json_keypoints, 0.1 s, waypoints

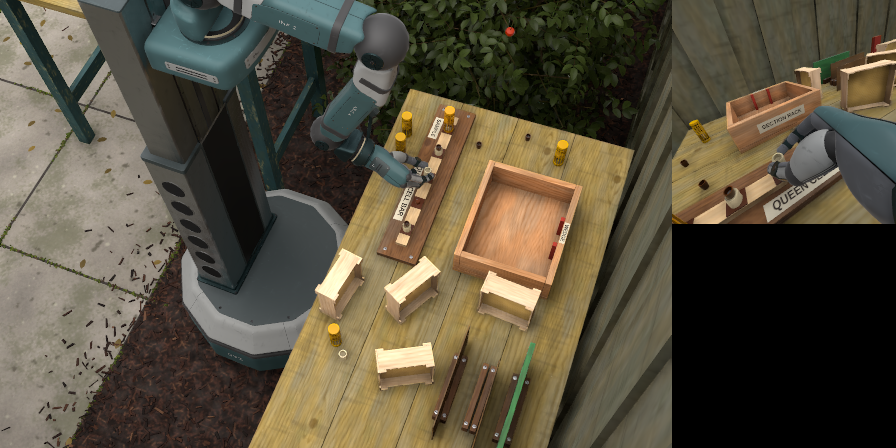R 471 55 61, 58 58 -58, 71 -70 0, 5, tips 15 33 124, 15 62 125, 7 44 69. Camera 800 -906 1662, -25 42 -87, 92 39 -8
{"arm": {"points": [401.8, -14.1, 129.9, 462.0, 64.2, 60.7, 479.9, 46.5, 60.8], "thumb": [15.2, 32.6, 124.4], "index": [15.4, 62.0, 124.9], "middle": [6.8, 43.6, 68.7]}}

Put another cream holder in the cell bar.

{"arm": {"points": [402.1, -10.2, 123.8, 464.6, 66.1, 54.6, 478.7, 52.0, 54.6], "thumb": [15.4, 35.9, 123.2], "index": [15.6, 59.2, 124.2], "middle": [6.7, 43.5, 69.0]}}
